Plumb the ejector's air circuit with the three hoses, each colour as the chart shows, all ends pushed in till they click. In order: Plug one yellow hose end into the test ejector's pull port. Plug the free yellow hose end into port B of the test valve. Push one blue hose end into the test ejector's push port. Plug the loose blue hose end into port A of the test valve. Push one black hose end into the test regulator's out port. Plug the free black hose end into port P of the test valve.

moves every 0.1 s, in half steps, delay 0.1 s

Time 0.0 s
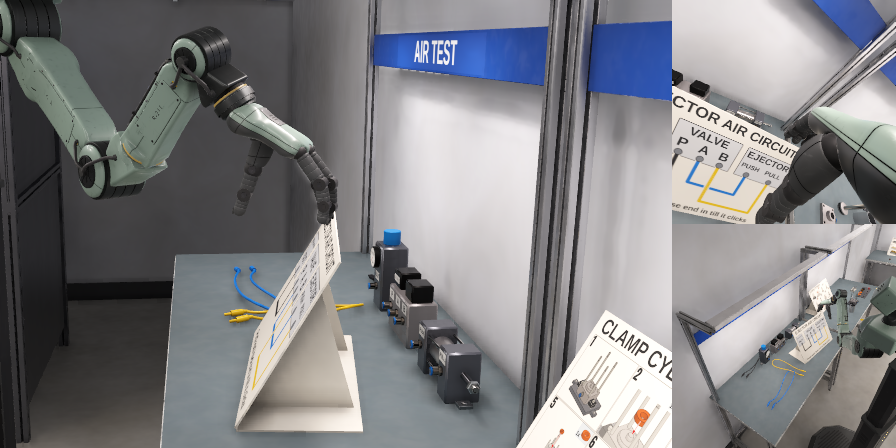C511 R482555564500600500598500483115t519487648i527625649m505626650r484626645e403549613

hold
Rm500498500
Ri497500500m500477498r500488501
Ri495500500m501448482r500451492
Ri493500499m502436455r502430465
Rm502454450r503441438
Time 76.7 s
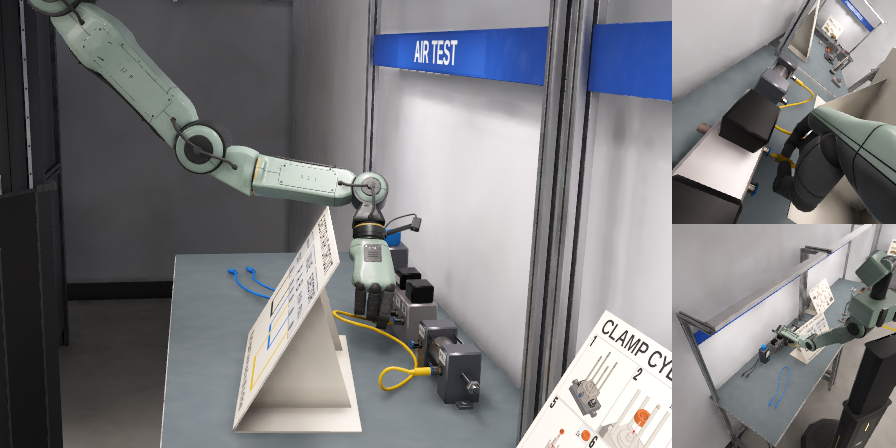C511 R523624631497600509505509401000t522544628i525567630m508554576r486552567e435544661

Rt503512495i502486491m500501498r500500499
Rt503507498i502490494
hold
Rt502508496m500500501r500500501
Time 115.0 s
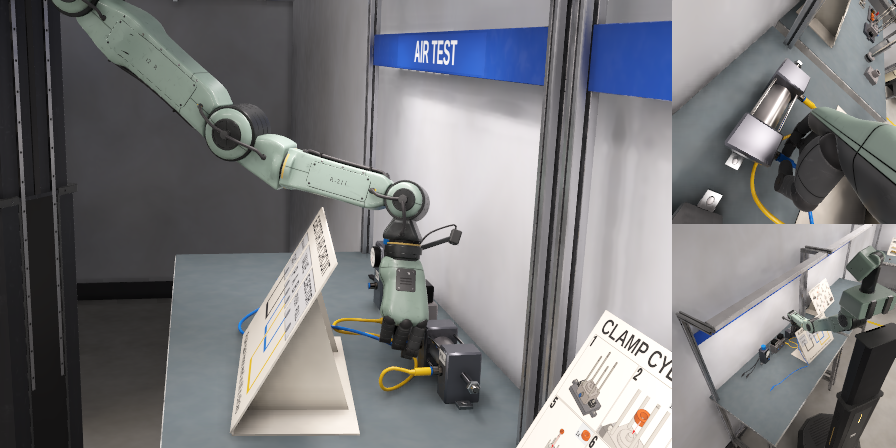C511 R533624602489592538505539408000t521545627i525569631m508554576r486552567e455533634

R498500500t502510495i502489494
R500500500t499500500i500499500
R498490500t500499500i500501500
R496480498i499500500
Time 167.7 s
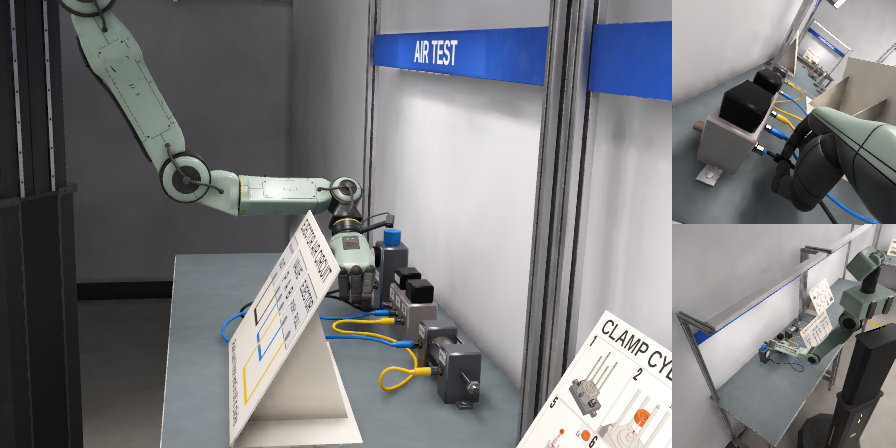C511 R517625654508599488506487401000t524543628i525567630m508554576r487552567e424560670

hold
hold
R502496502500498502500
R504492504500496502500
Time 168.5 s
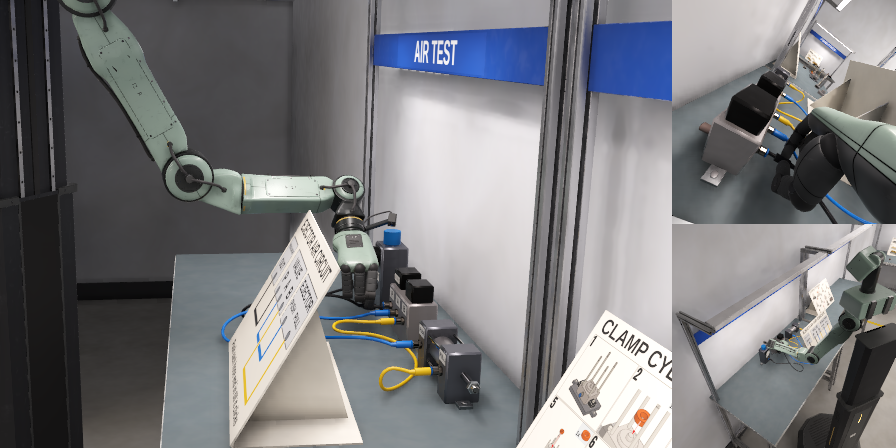C511 R519624655507599488508487401000t524543628i525567630m508554576r487552567e425559670

R510498503500498500500
hold
hold
hold
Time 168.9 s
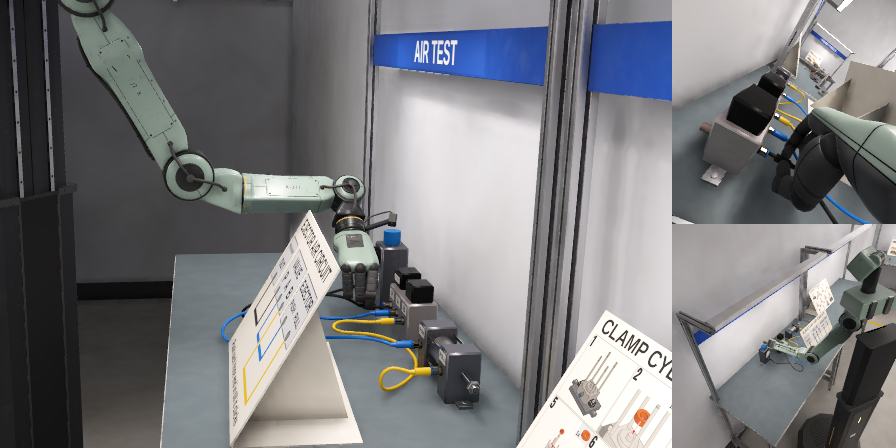C511 R519624655507599488508487401000t523543628i525567630m508554576r487552567e426559671

hold
R498500500
R488500499
R488500497
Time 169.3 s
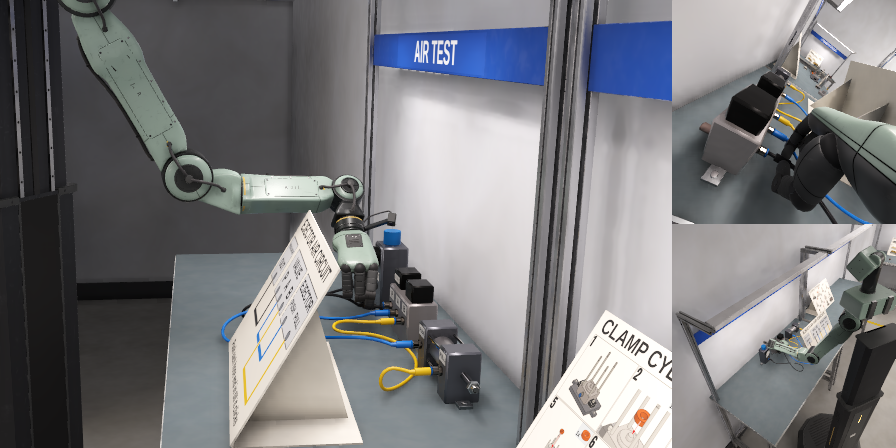C511 R518624655508599488508487401000t524543629i525566630m508554576r487552567e425559670

hold
R498498500
R498500500
hold
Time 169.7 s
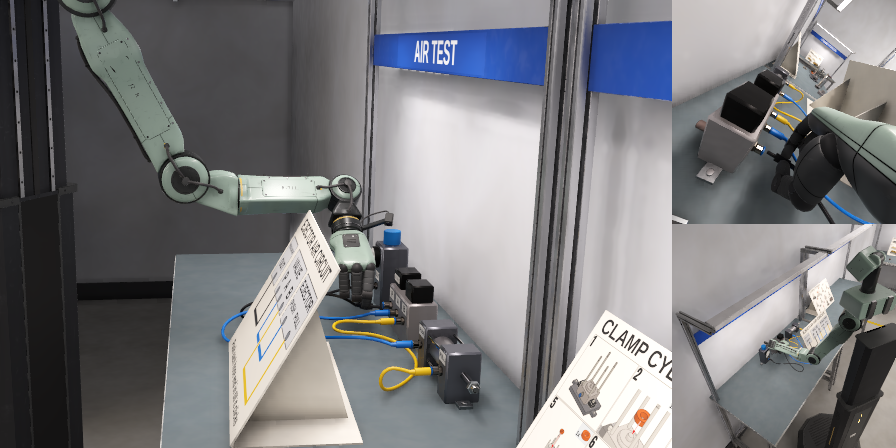C511 R517624655507599488508487401000t524543629i525566630m508554576r487552567e423560670

hold
Rt501520490i505478482
hold
hold
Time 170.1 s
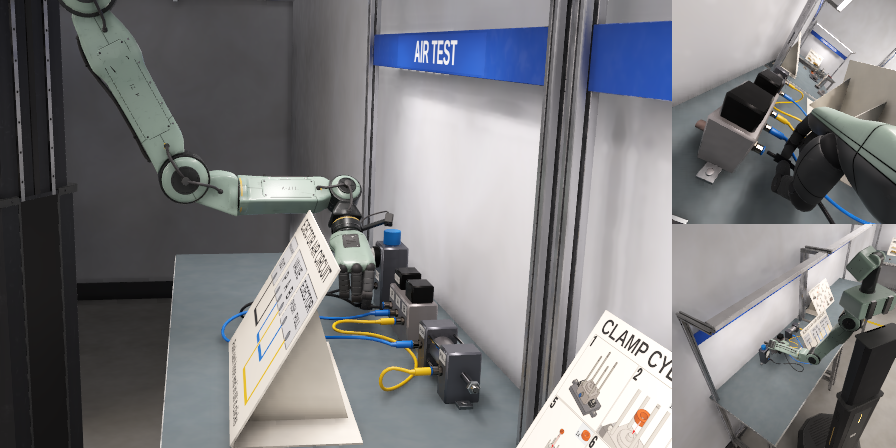C511 R517624655507599488508487401000t523543629i525567630m508554576r487552567e423560670

R502502502500498496500
R504502502500494494500
R502504502500494494500
R502504502500494494500
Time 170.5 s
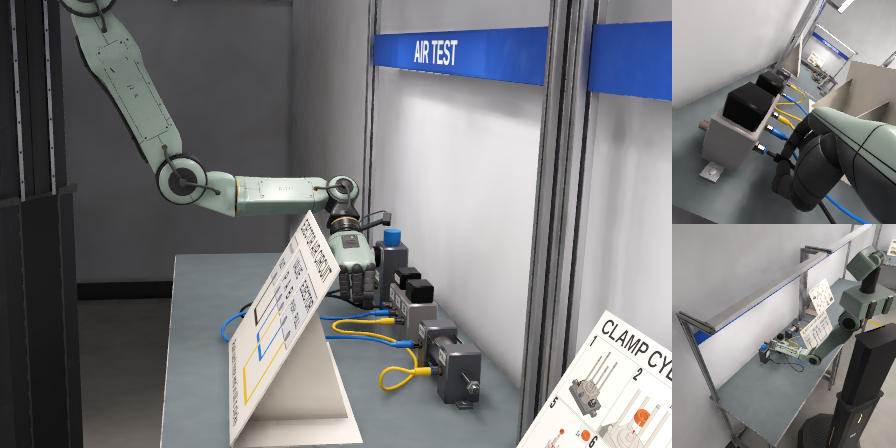C511 R518624655510599488511487401000t523543629i525567630m508554576r487552567e422561670

R506502502
R510500501
R510500501
R510500503
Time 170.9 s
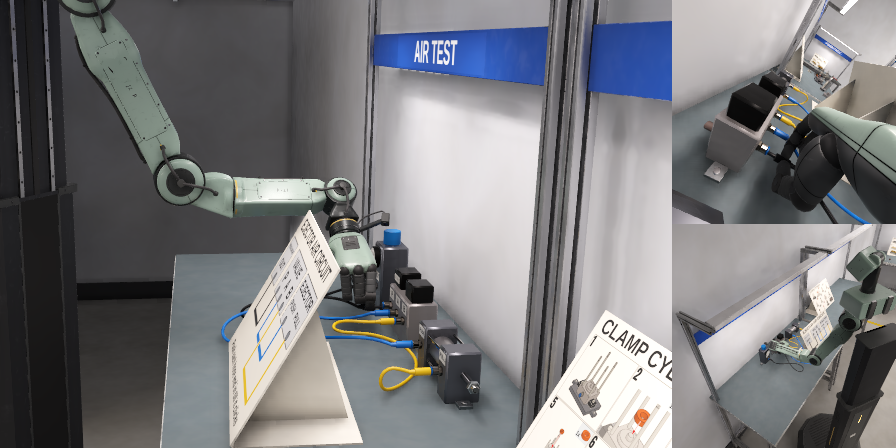C511 R519625655512599488512487402000t523543628i525567630m508554576r487552567e421561670

R510498503
hold
hold
hold
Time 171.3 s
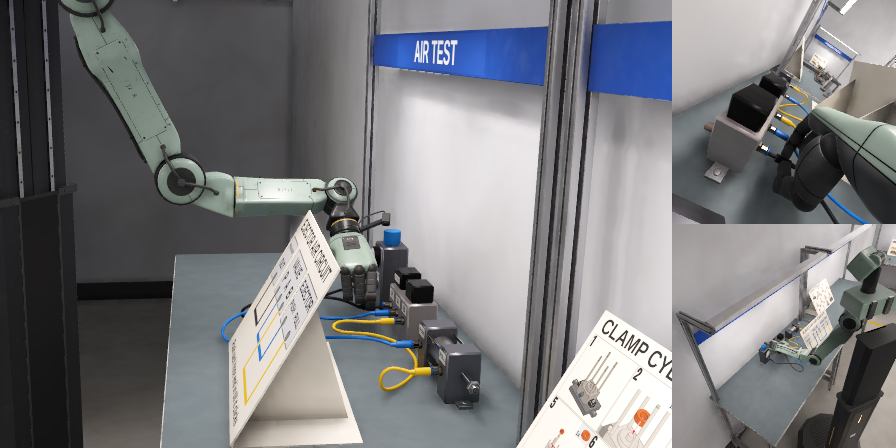C511 R519625655513599488512487402000t522543628i525567630m508554576r487552567e422561670

hold
R496500500
R486500499
R486500499
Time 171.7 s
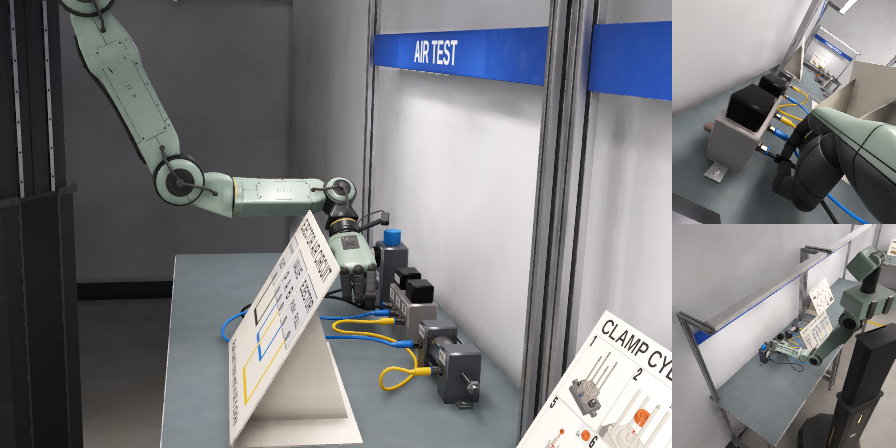C511 R518625655513598489512487402000t522543628i525567630m508554576r487552567e421561669

hold
hold
hold
hold
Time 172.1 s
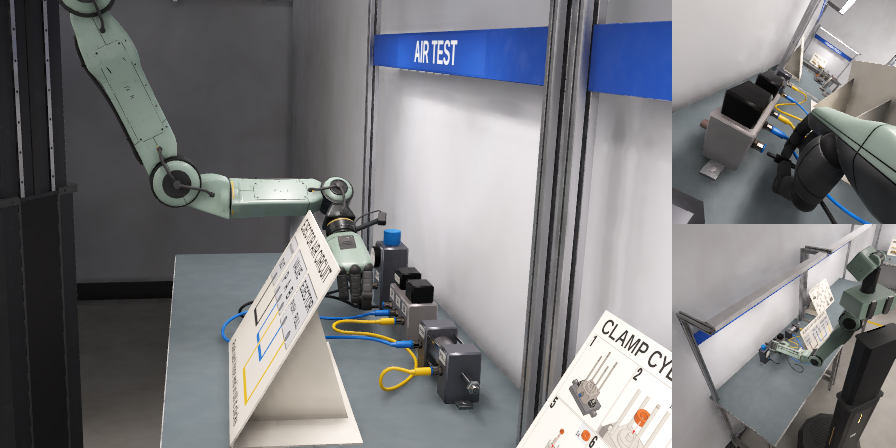C511 R517625655513599488512487402000t522543628i525567630m508554576r487552567e419562669

hold
hold
R504500494500502500500
R511500493500504498500
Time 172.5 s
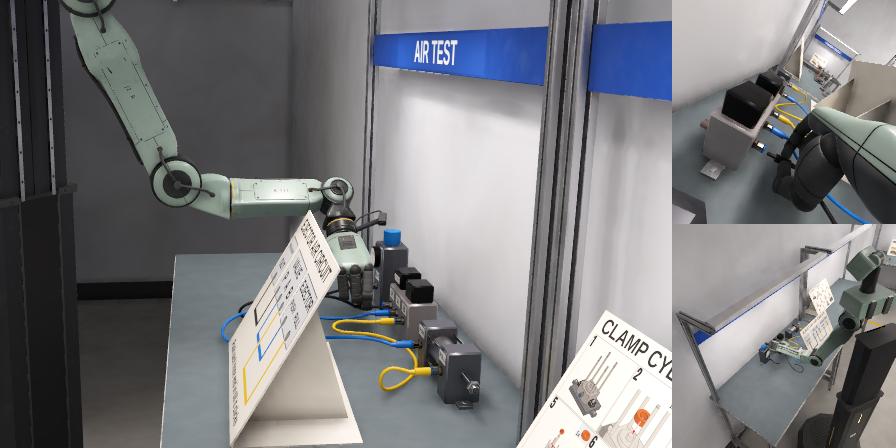C511 R517625655513599488512487402000t522543628i525567630m508554576r487552567e419562669

R512500495
R510500499
R510498501
R512498503
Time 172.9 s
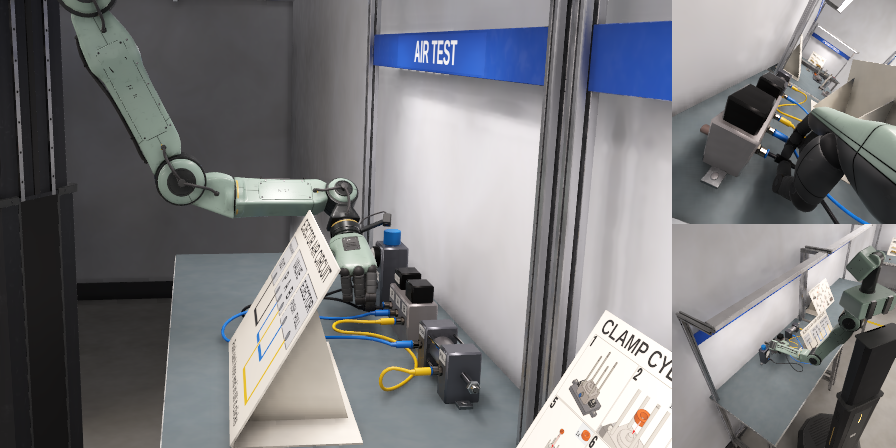C511 R519625654513598488510487401000t522543628i525567631m508554576r487552567e422561669

hold
hold
hold
hold
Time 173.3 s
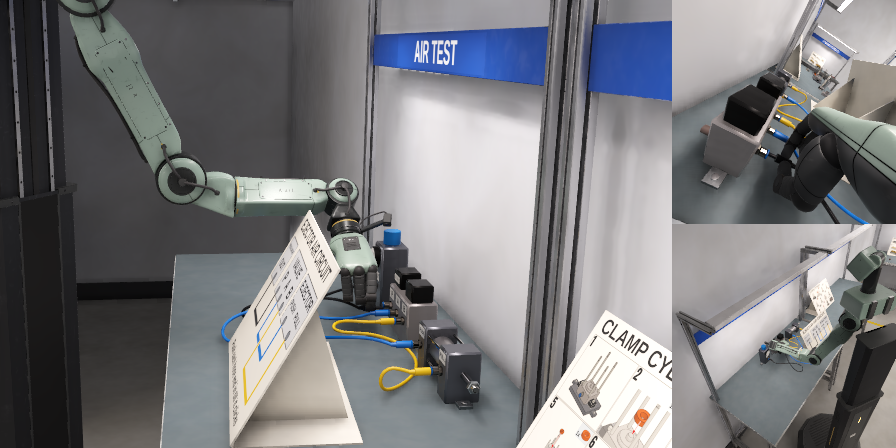C511 R519625654513598488510487401000t521543628i525567631m508554576r487552567e422561669

R498496502t504519490
R490496499
R488500497
hold
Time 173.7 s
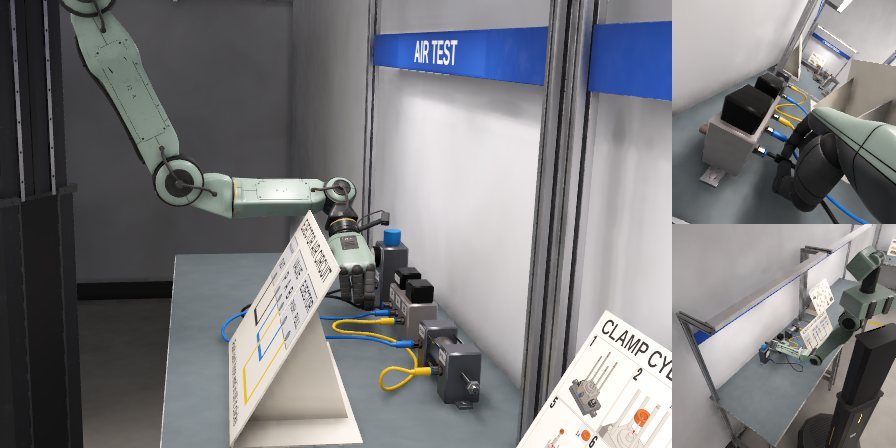C511 R518624654514598488510487401000t522543628i525567630m508554576r487552567e420562669

hold
hold
hold
R502500504
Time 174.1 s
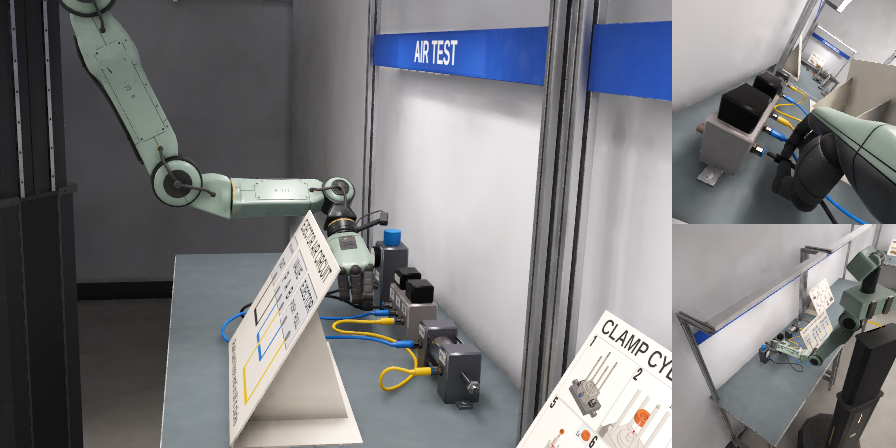C511 R518624654513598488510487401000t522543628i525567630m508554576r487552567e420562669

R504498506
R504498504
R502498504
hold
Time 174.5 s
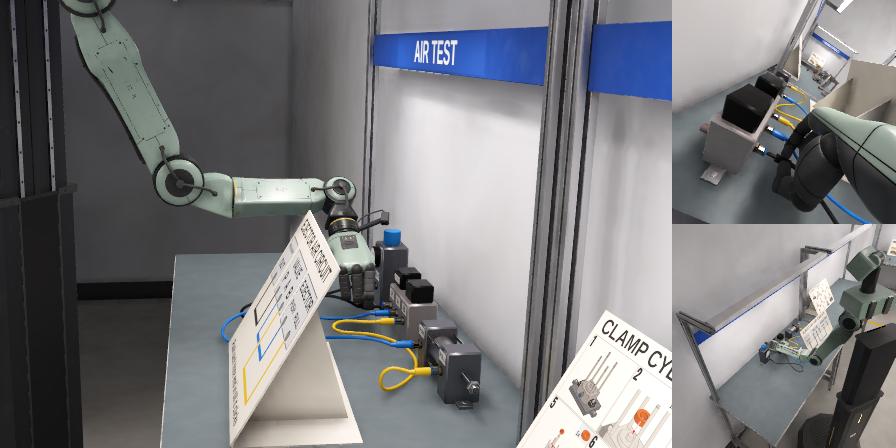C511 R518624655513598488510487401000t522543628i525567630m508554576r487552567e421562669

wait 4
R502498500
R504496500
R504498500
R506500500
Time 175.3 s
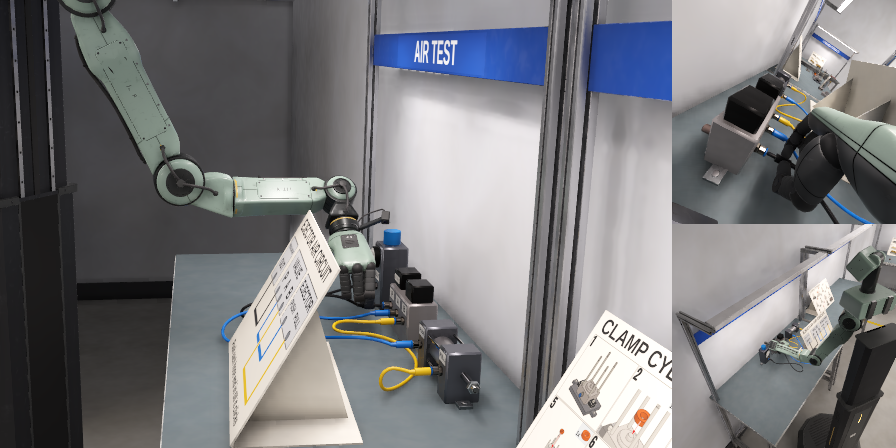C511 R519624655513598488510487401000t522543628i525567630m508554576r487552567e421561670

R508500501
R510500501
hold
hold
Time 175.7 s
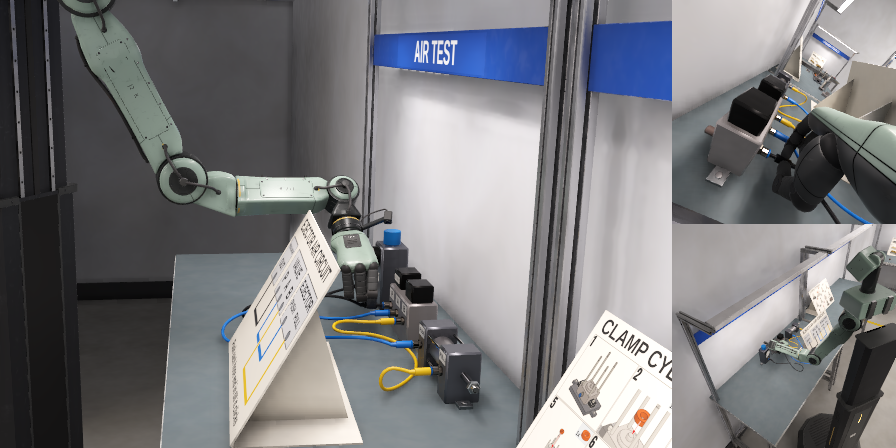C511 R520624656513598488510487401000t522543628i525567630m508554576r487552567e423561670

hold
R510500503504500502500
R516500503508500503500
R518498505
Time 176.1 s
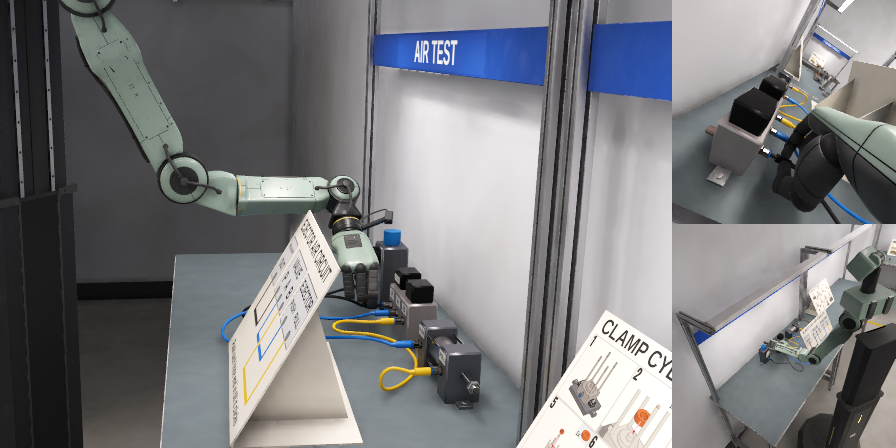C511 R520624656512599489510488401000t522543628i525567630m508554576r487552567e423560670

R517500507504500500500
R519500507
R521498508506498500500t505519491
R521498508510498501500
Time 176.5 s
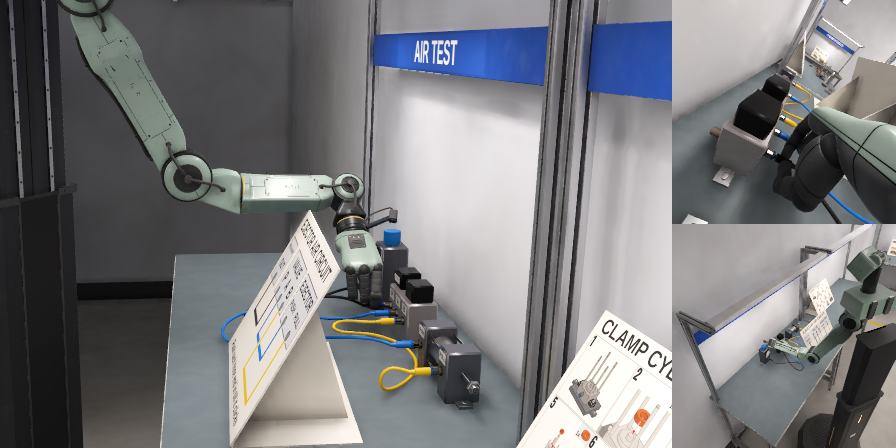C511 R522624656512599493510491401000t521543628i525567630m508554576r487552567e425559670

R521498508514498501500t504521488i504479486
R521498508516498501500
R518498507514500503500
R516498507502500500500
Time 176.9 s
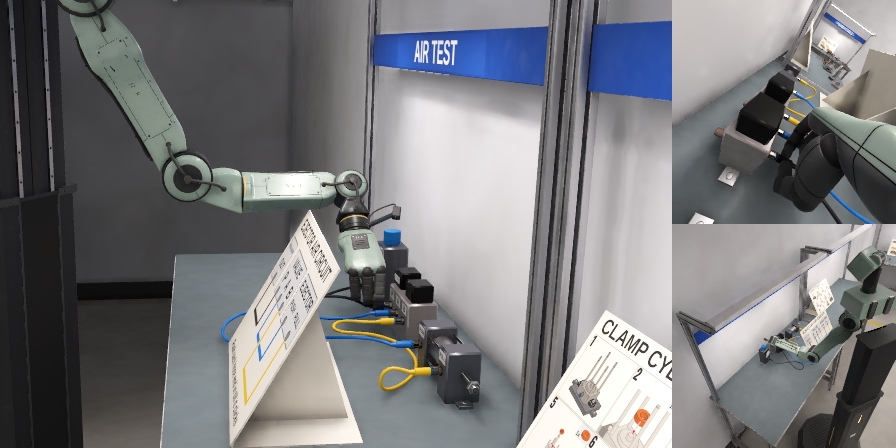C511 R523624657511599502510501401000t521544628i525567631m508554576r487552567e426559668

R515498509490498497500
R517498511482498497500
R517498511482498497500
R517498509488498497500
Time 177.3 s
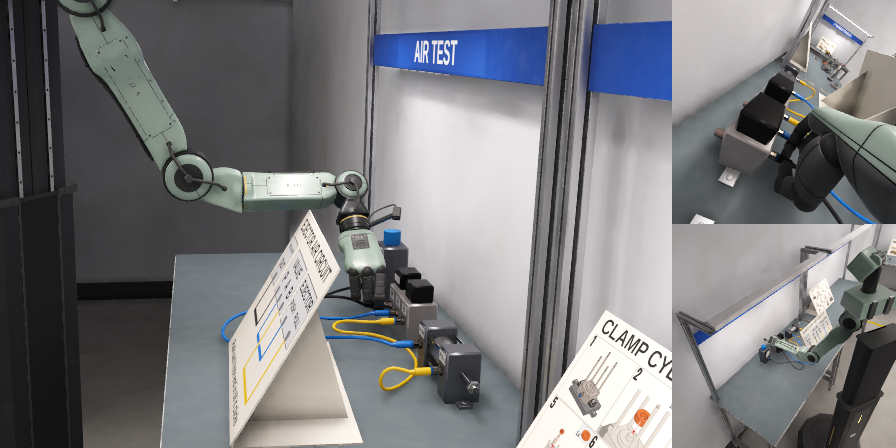C511 R523624657511599497510496401000t520544628i525568631m508554576r487552567e427559669

hold
hold
R508498505
R500498500
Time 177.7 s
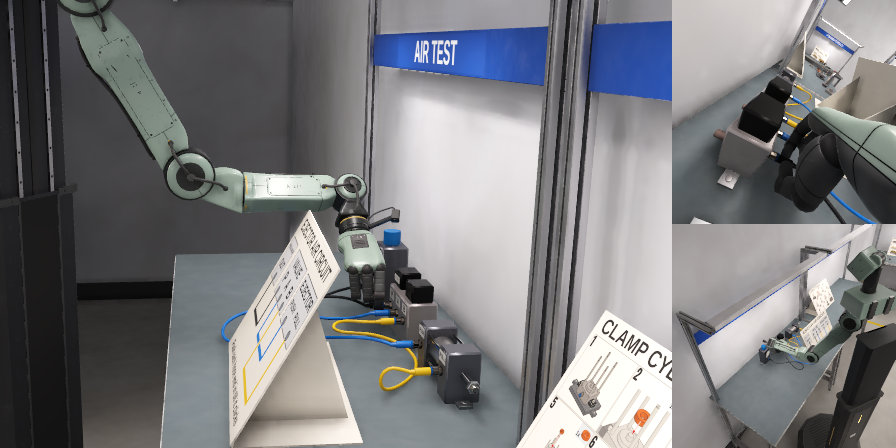C511 R523624656513599492510491401000t520544628i525568631m508554576r487552567e427559670

R496500500500498502500
R494500500
hold
hold
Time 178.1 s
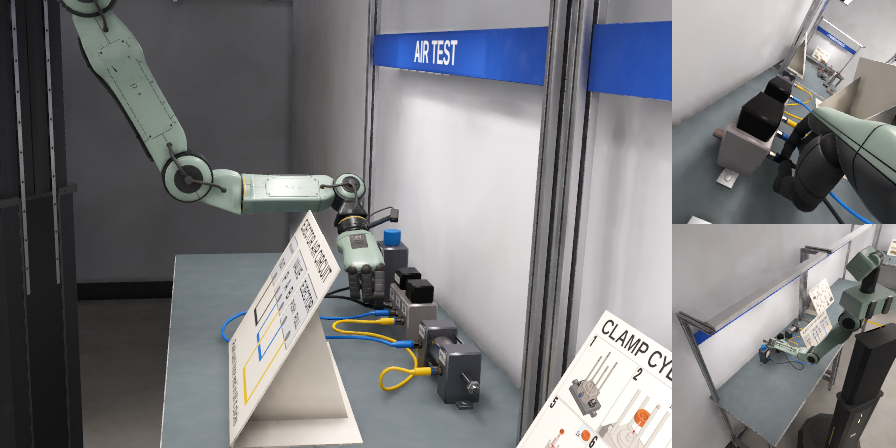C511 R523624656513599493511492401000t521544628i525567631m508554576r487552567e425560670

R498500502t503516491i503483489
R500498502t501506497i501494497
R498490500t500499500i501500500
R492478499
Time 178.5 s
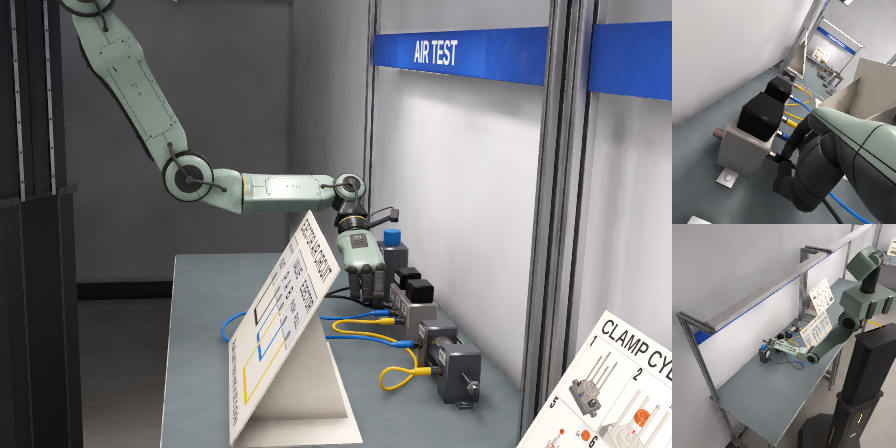C511 R523624656512599493511491401000t521543628i525568631m508554576r487552567e425559670

R488468501i500500499
R488462501t500499500i499502500m500500501r500499501
R490466499t500495500i498506500m500499506r500498506
R490476497t500492501i498509500m500500507r500496508
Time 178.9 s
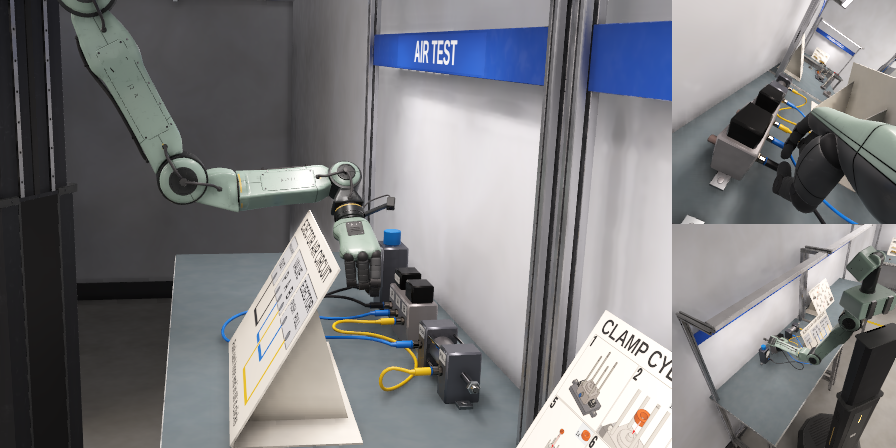C511 R520616656513599493511491401000t522542628i525569631m508554577r487552568e423561669

R494488500t501492501i499508499m500500507r500497508
R500496500t500496500m500500507r500499506
Rt501499500m500499506r500500504
hold
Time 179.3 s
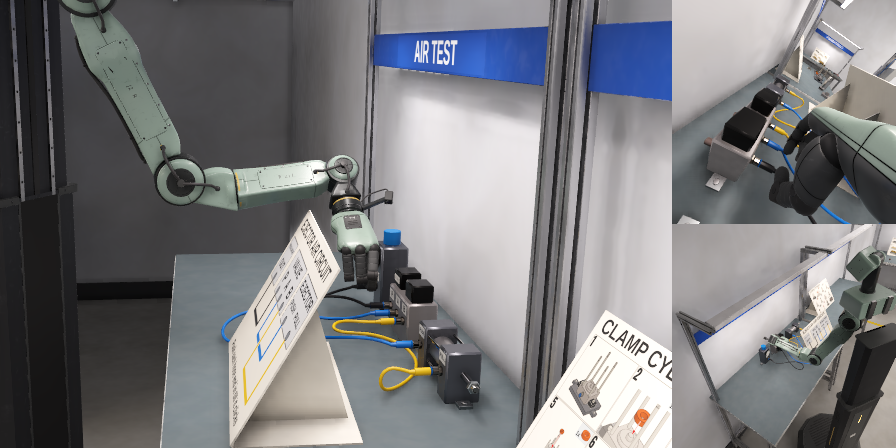C511 R519614656512599493511491401012t522534629i524578630m508553587r487548577e421561669

Rr500500502
Rr500500501
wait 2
R499488488502494502500t500497500i499504500
R498476474504484504500t500495500i499505500
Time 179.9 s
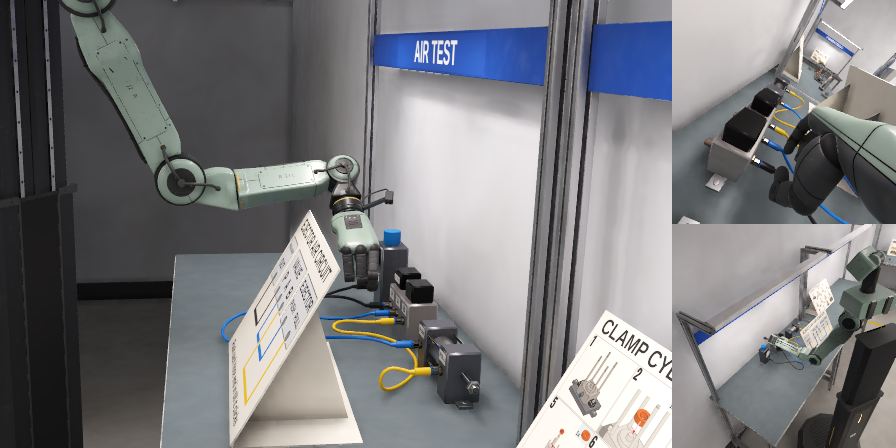C511 R519614656512599493511491401012t523534629i524578630m508553589r487548580e422561669

R497466460506476506500
R496460448507472509500
R496454444509470511500
R496454444509468511500
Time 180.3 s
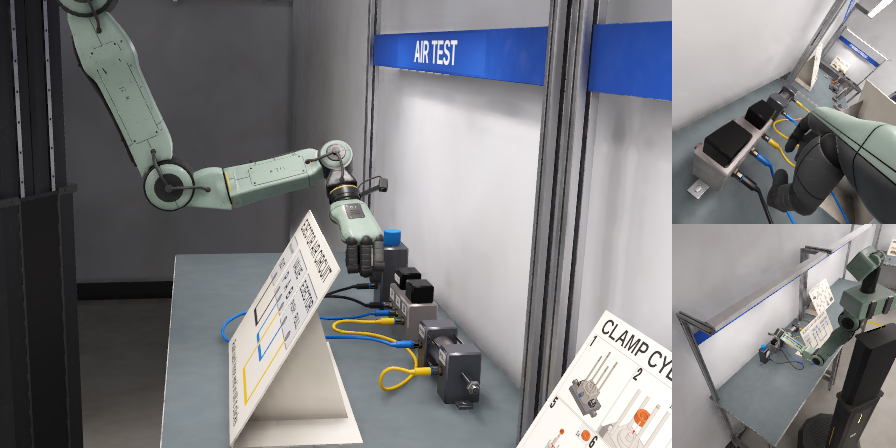C511 R519606647507600500530498405019t523530629i523583630m508553589r487548580e418563664

R498454444507468511500
R496452444505468512500
R496452444505466512500
R496454444503466512500
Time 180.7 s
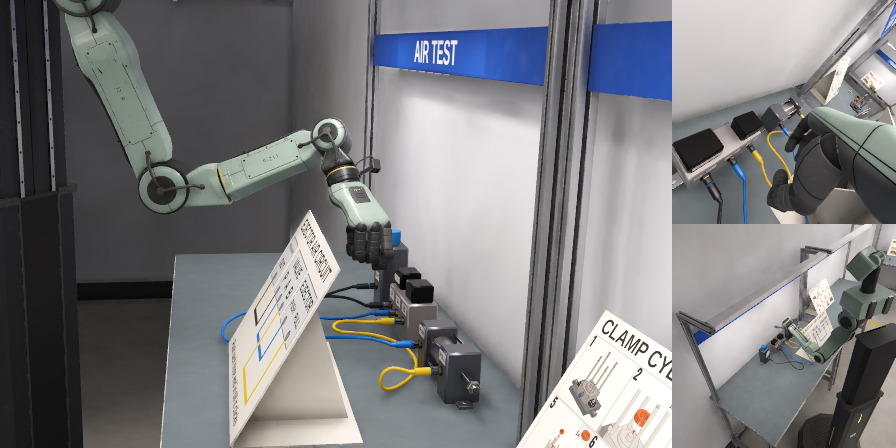C511 R517595634497600506553507415019t523529629i523583630m508553589r487548580e417563658

R496456446503468512500
R496456446503468512500
R496456446501466512500
R496458448501466514500
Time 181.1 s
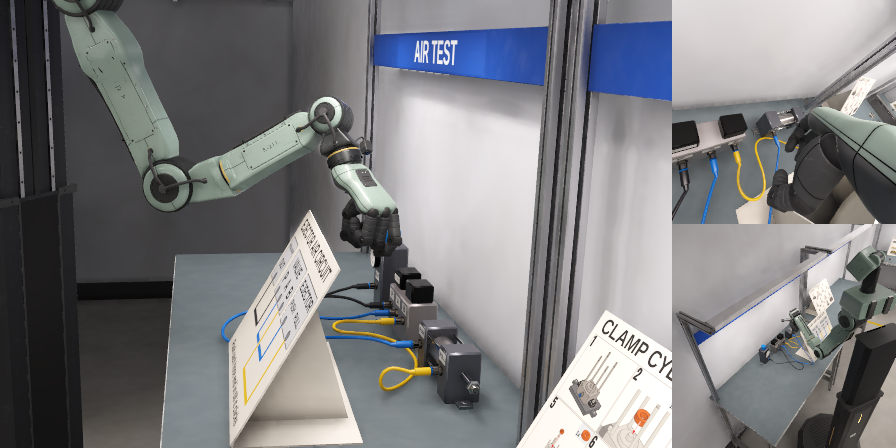C511 R516585622486599506572514432019t523529629i523583630m508553589r487548580e422561651

R492460447501466514500
R492460447499468512500
R490462447499468512500
R488466449499466512500
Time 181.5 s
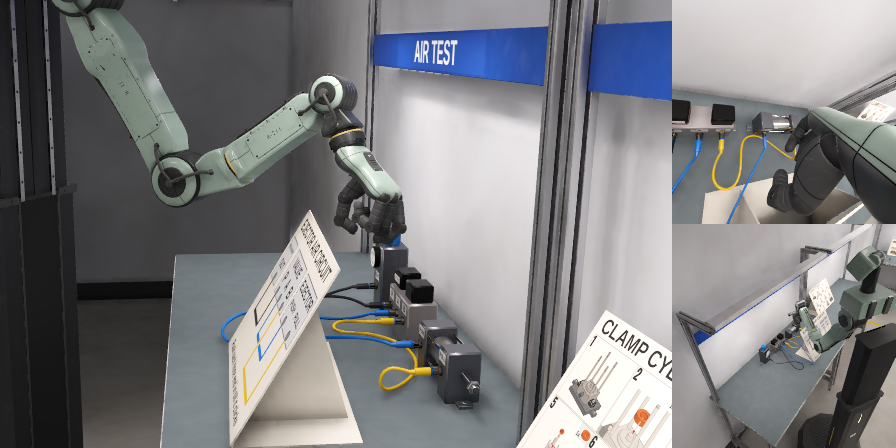C511 R514576610475597501585522453019t523529629i523583630m508553589r487548580e429557644

R486470449497466512500
R484472449495466512500
R482474446495466512500
R478478448495466512500
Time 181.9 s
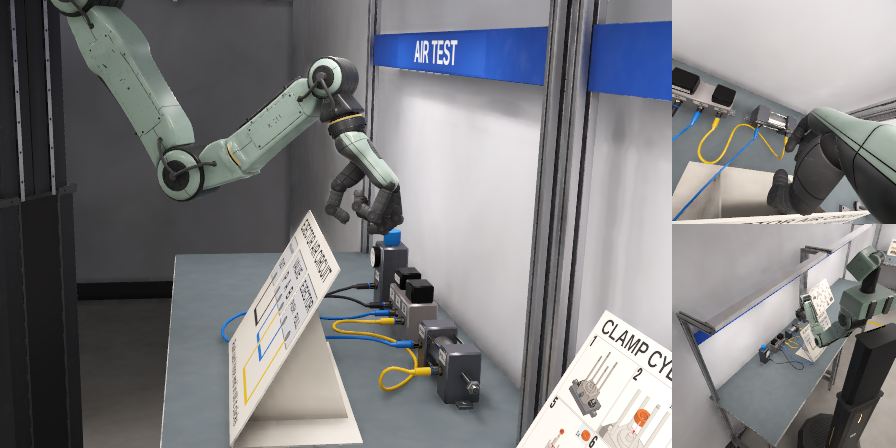C511 R510569598468594491593529476019t523529629i523583630m508553589r487548580e433553636

R474482448493468510500
R472486450493468508500
R474488452493468508500
R475492458495472508500
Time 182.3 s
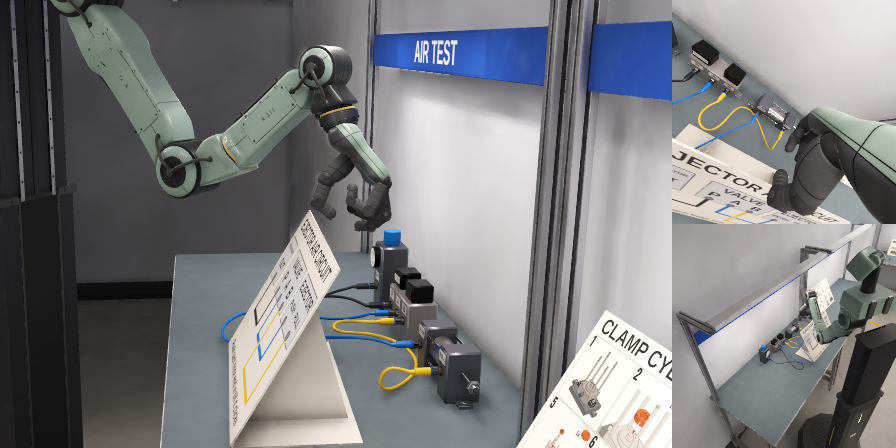C511 R504566586465591478594535499019t523529629i523583630m508553589r487548580e434550629

R480496466496478506500
R486498475496484504500
R493498489
R498498498
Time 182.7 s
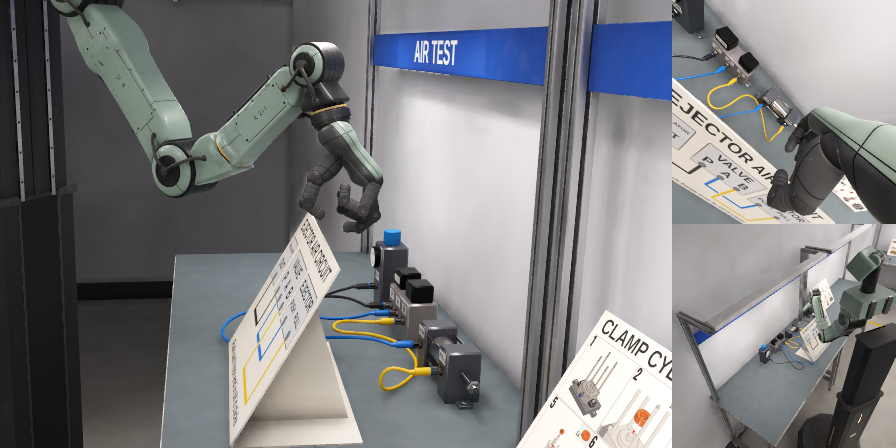C511 R500565579466589470591539512019t523529629i523583630m508553589r487548580e433549626

hold
hold
hold
R490514499
R482528499
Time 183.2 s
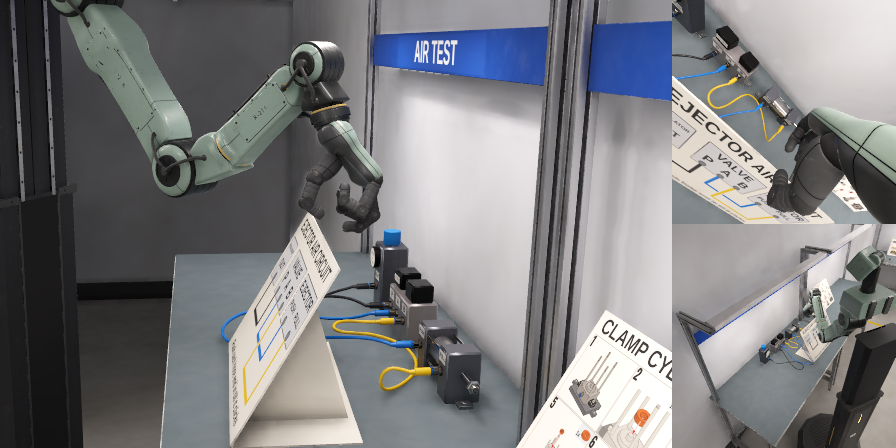C511 R500564579466589470591539511019t523529629i523583630m508553589r487548580e433549625

R478534496
R480532496
R484528499
R488522499
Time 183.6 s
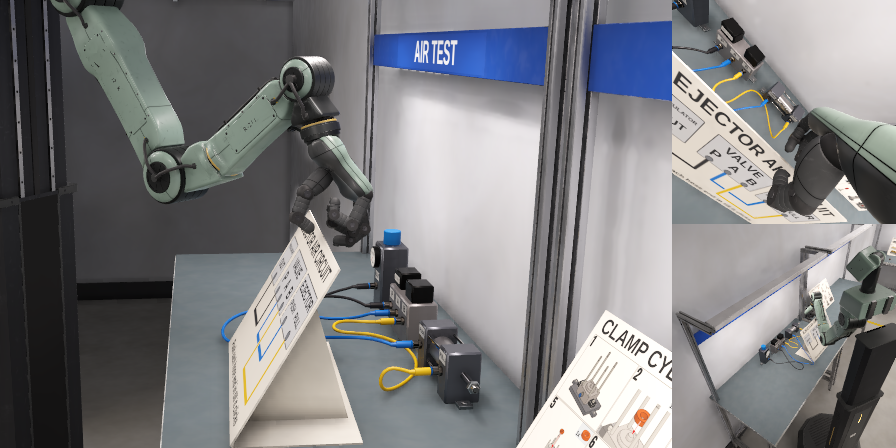C511 R496571578466589470591539511019t523529629i523583630m508553589r487548580e428553627

R492512499
hold
hold
R500500500t500502500i500498500
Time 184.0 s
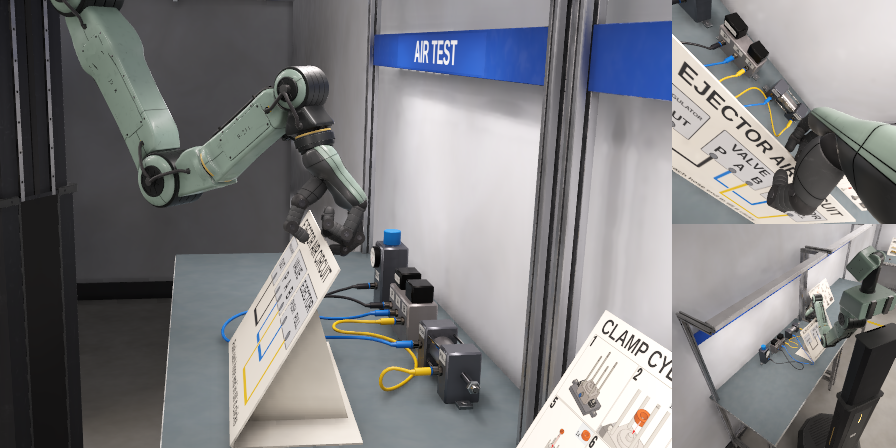C511 R494574578466589470591539511019t523529629i523583630m508553589r487548580e426554628

Rt500505500i501495500
hold
Ri501495500
Rt500502500i500495500
Ri500495500
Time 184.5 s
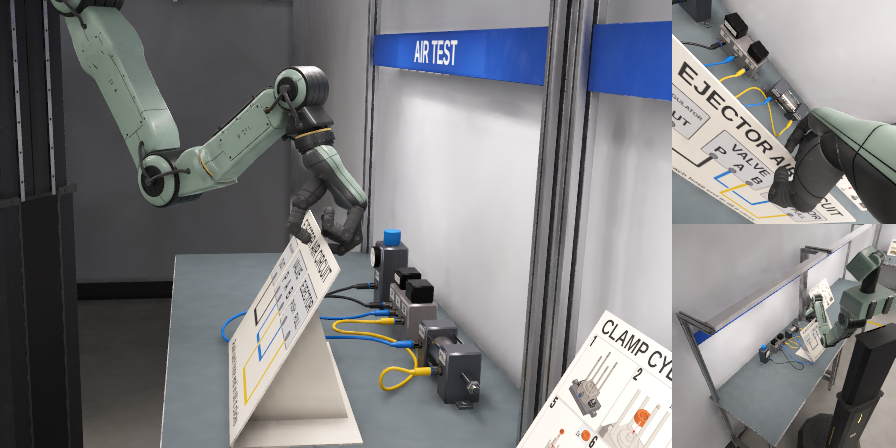C511 R494574578466589470591539511012t523534629i524578630m508553589r487548580e426554628

Rt499502500i500495500
Rt500503500i501495500
Rt500504500i501495500
Rt500504500i501495500
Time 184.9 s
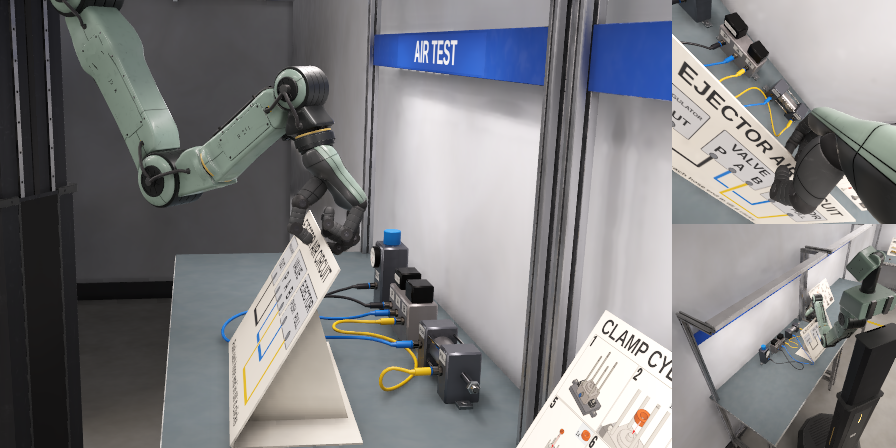C511 R494574578466589470591539511006t522537629i524571631m508553589r487548580e426554628

Ri500495500
Rt500504499i500495500
Rt500504499i500496500
Rt500505500
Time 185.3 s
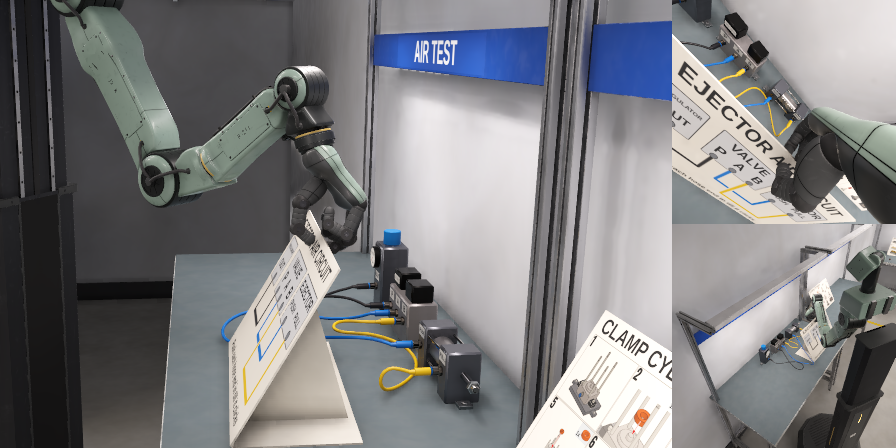C511 R494574578466589470591539511000t522541629i525565631m508553589r487548580e426554628

Rt500504500i500500499
Rt500501500i500501500
Rt500501499i500497499r500500499
Rt500504497i501493497m500500496r500500497
Rt501506497i502492496r500500496
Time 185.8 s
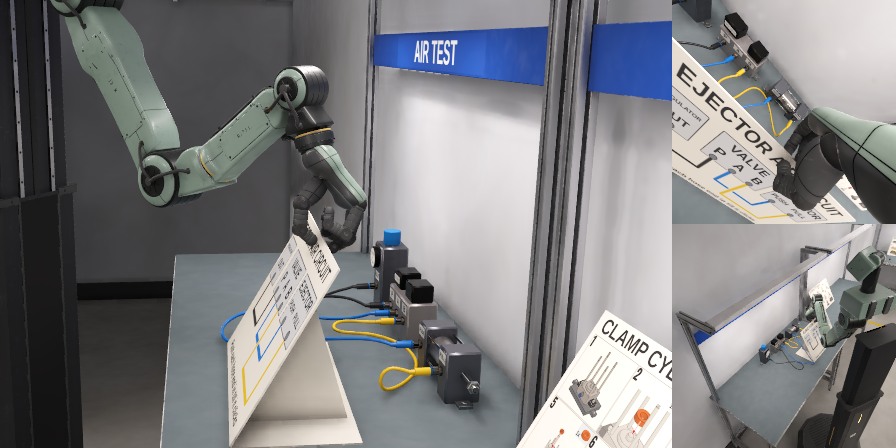C511 R494574578466589470591539511000t522545629i525565631m508553589r487548579e426554628

R500500502m500500496
R499500514t501507497i501493496m500500496r500500497
R500500526m500500496r500500497
R501500538m500500496r500500497
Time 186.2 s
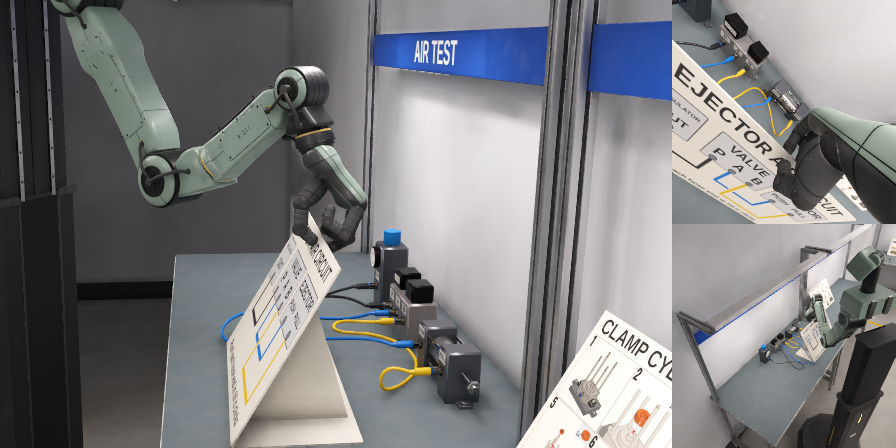C511 R494574579466589470591539511000t522545628i526562630m508553584r487548575e426555629

R501500544m500500496r500501497
R501500538500502500500r500501497
R500500528m500500497r500501497
R499500514
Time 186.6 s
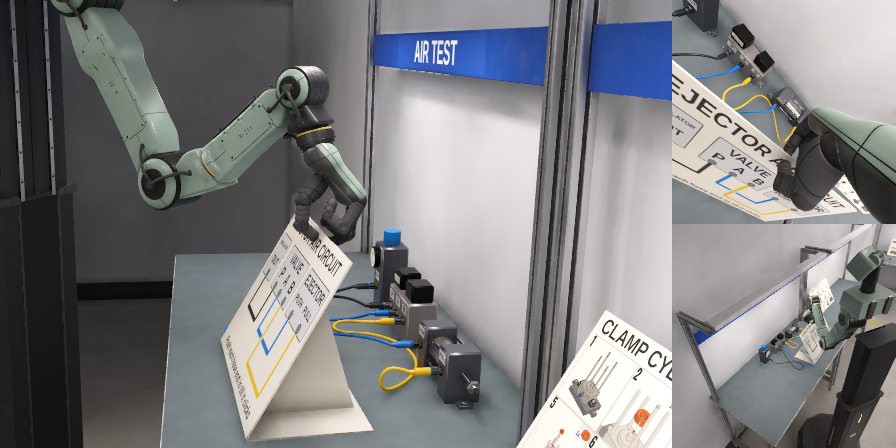C511 R495574588466589470592539511000t522545628i525562630m508553579r487549571e425557633

Rm500501498r500501498
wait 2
Rt501503498i501497498
Rt500501500i500499500m500499501r500499501
Rt500499500i500501500
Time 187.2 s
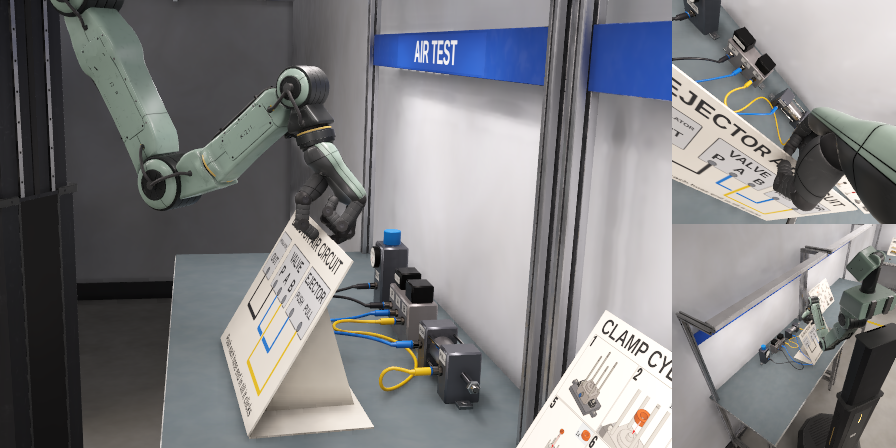C511 R494574589466589470592539511000t522544628i525563631m508553577r487549569e425557634

Rt500499500
Rt500499500i500501500
Rt500499500i500502500
Rt500495500i499505500
Rt501492501i499509500m500499506r500499505
Rt501494500m500500507r500499507
Rt500499500m500500507r500499507
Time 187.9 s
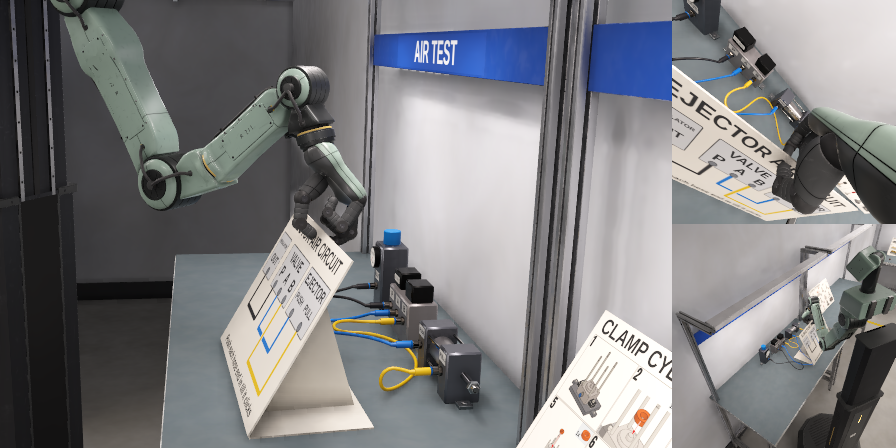C511 R495574589466589470592539511002t522539629i524569631m508552579r487549570e425557634

Rt500502500m500500506r500500505
Rt500503500m499500505r500500503
R504494500t500497500i499505500r500500502
R508486501500500494500t500493500i499508500
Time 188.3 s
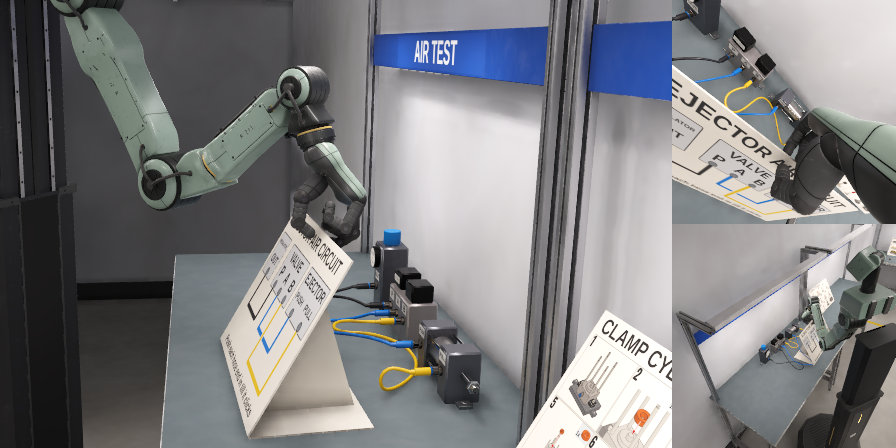C511 R495574589466589470592539511005t522538629i524573631m508552588r487548578e425557634

R512476501501500490500m500500501r500500501
R516468503503500486500
R518464503503500484500
R514472501501500488500
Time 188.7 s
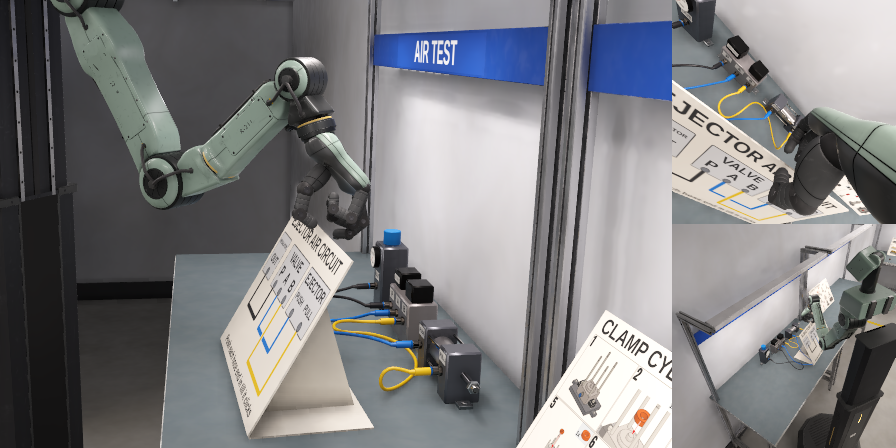C511 R498569590472591471594532511015t522532629i523581631m508552589r487548580e426556633

R510482499501500492500
R504492500
hold
hold
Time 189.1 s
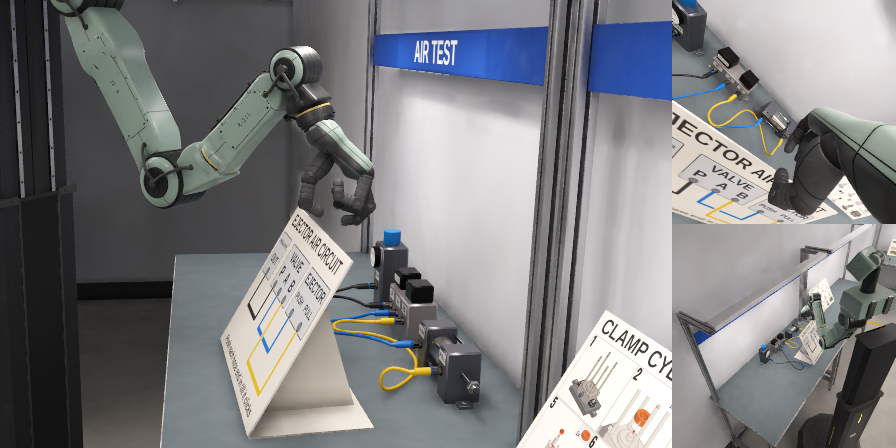C511 R500565590478593472596526511016t522532629i523581631m508552589r487548580e426556632

hold
hold
R494486504503502492500t500497500i499503500
R485468507505504484500t500493501i499507500
R475452512510506477500t499490502i498509501
